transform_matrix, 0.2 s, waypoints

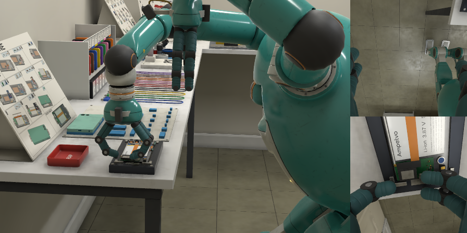R 473 175 791, -4 0 -100, -100 8 4, 29, tips 0 -24 129, 12 22 131, -12 22 130. L 321 382 1038, 0 0 -100, 0 -100 0, 126, tips 0 75 145, 12 -74 147, -12 -74 147. Base. Camera 250 1468 1251, 8 -96 -26, -100 -9 2
right matrix: -0.077 -0.996 -0.043 0.473 -0.997 0.078 -0.002 0.175 0.005 0.043 -0.999 0.791; gripper: 0.029; thumb: 0.000 -0.024 0.129; index: 0.012 0.022 0.131; middle: -0.012 0.022 0.130
left matrix: 1.000 0.000 0.001 0.321 0.000 -1.000 -0.002 0.382 0.001 0.002 -1.000 1.038; gripper: 0.126; thumb: 0.000 0.075 0.145; index: 0.012 -0.074 0.147; middle: -0.012 -0.074 0.147
base: 0.000 0.000 0.000

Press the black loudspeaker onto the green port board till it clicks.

right matrix: -0.077 -0.996 -0.043 0.473 -0.997 0.078 -0.002 0.175 0.005 0.043 -0.999 0.794; gripper: 0.030; index: 0.012 0.023 0.130
